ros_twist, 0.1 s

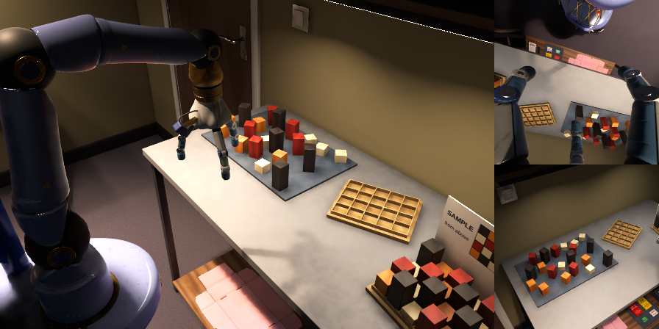R 411 90 293, 1 0 -100, 4 100 0, 135, tips 0 -76 147, 66 38 147, -66 38 147. Base. Camera 153 -670 817, 34 75 -57, 91 -42 -2

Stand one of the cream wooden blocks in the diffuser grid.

twist: {linear: {x: 0.044, y: 0.047, z: -0.085}, angular: {x: 0.01, y: -0.18, z: -0.50}}
gripper: {position: 0.118}
thumb: {thumb_x: 0.000, thumb_y: 0.031, thumb_z: -0.007}
index: {index_x: -0.031, index_y: -0.014, index_z: -0.007}
middle: {middle_x: 0.031, middle_y: -0.014, middle_z: -0.007}
cmd_vel: {linear: {x: 0.000, y: 0.000}, angular: {z: 0.00}}
